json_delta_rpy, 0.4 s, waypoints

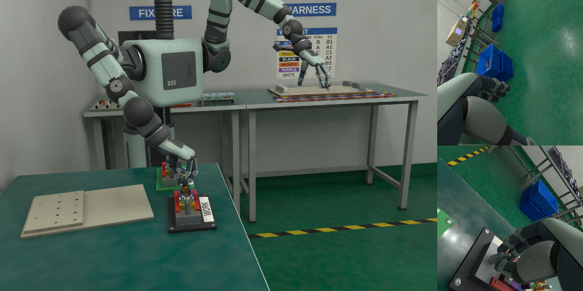R 527 -291 60, -1 0 -100, 68 73 -1, 3, tips 11 32 104, 20 50 105, 5 45 104, -9 34 49. L 481 288 236, 0 0 -100, -100 0 0, 81, tips 13 10 103, 18 -89 104, 3 -89 105, -11 -90 102. Base. Camera 1299 -836 416, -73 63 -27, 66 75 -3

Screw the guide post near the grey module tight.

{"right": {"position": {"x": -0.2, "y": 2.8, "z": 2.0}, "rotation": {"roll": 0.1, "pitch": -0.5, "yaw": -15.5}, "grip": 0.00, "thumb": {"thumb_x": 1.0, "thumb_y": 2.5, "thumb_z": -1.0}, "index": {"index_x": -0.5, "index_y": -1.4, "index_z": -0.9}, "middle": {"middle_x": 0.1, "middle_y": -1.2, "middle_z": -0.5}, "ring": {"ring_x": 0.0, "ring_y": 0.5, "ring_z": -0.9}}, "left": {"position": {"x": 0.9, "y": 1.7, "z": -0.9}, "rotation": {"roll": -0.1, "pitch": 0.0, "yaw": 0.0}}, "base": {"forward": 0.1, "left": -0.2, "turn_left": 0.0}}
